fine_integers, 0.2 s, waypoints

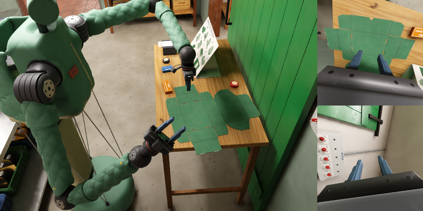R 683 -381 536, 69 22 69, -73 22 65, 45. L 696 181 235, 2 -7 -100, -20 98 -7, 45. Base. Camera 749 -1006 1263, -14 70 -70, 99 13 -7
68280,-38108,53610,3465,8018,13549,4549,69573,18100,23538,-3156,31130,-1105,4539,0,0,0

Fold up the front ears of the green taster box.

70180,-35579,51921,4255,9499,13244,4549,68639,19117,22210,-3292,31121,-1103,4539,-1,-8,-2
